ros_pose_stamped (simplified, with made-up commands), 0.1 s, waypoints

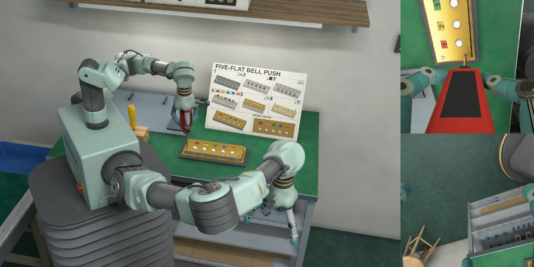R 383 -438 276, 0 0 -100, 0 100 0, 142, tips 0 -82 147, 71 41 147, -71 41 147. L 432 244 165, 1 0 -100, -27 -96 -1, 39, tips 0 25 146, 30 -17 145, -19 -13 145. Base. Camera -227 -1130 1254, 38 71 -60, 88 -47 0
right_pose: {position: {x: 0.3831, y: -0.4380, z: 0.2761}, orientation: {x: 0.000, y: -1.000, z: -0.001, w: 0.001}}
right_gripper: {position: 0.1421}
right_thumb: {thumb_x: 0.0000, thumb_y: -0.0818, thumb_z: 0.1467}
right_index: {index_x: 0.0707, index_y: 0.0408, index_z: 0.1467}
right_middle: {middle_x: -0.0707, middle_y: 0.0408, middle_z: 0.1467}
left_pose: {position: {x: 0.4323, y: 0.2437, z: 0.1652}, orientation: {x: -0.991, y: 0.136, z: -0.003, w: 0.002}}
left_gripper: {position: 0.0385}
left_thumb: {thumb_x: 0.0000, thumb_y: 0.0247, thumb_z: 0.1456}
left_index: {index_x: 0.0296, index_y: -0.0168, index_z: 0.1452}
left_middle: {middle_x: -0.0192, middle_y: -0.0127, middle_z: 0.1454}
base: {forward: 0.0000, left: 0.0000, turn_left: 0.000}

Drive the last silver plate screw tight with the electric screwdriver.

right_pose: {position: {x: 0.3829, y: -0.4382, z: 0.2760}, orientation: {x: -0.001, y: -1.000, z: -0.001, w: 0.000}}
left_pose: {position: {x: 0.4325, y: 0.2439, z: 0.1613}, orientation: {x: -0.991, y: 0.130, z: -0.001, w: 0.004}}
left_gripper: {position: 0.0240}
left_thumb: {thumb_x: 0.0020, thumb_y: -0.0044, thumb_z: 0.1296}
left_index: {index_x: -0.0085, index_y: 0.0119, index_z: 0.1182}
left_middle: {middle_x: 0.0070, middle_y: -0.0008, middle_z: 0.1295}
base: {forward: 0.0002, left: 0.0006, turn_left: 0.001}
